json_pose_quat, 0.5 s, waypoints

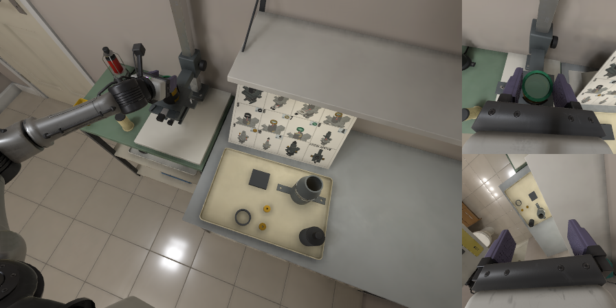R 554 18 711, 6 15 -99, 97 -23 2, 94. L 585 424 280, 86 6 -51, 7 -100 0, 54. Base. Head 24 66. Camera 214 24 817, 37 17 -91, 41 -91 0
{"right": {"position": [0.554, 0.018, 0.711], "rotation": [0.042, -0.782, -0.618, -0.070], "gripper": 0.094}, "left": {"position": [0.585, 0.424, 0.280], "rotation": [0.018, -0.869, -0.031, -0.494], "gripper": 0.054}, "base": [0.000, 0.000, 0.000], "head": [0.420, 1.152]}

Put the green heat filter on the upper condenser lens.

{"left": {"position": [0.585, 0.424, 0.262], "rotation": [0.017, -0.871, -0.032, -0.491], "gripper": 0.044}}
